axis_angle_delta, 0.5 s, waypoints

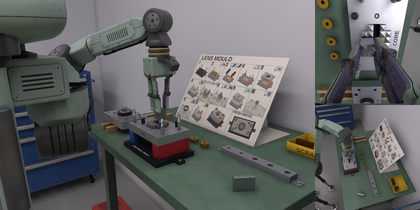R 532 29 991, 0 0 -100, -100 6 0, 23. Base. Camera 76 -605 1188, 56 79 -24, 81 -58 -4

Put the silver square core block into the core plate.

position: 0.0 0.0 -1.2; gripper: 0.0
base: 0.0 -0.1 0.0
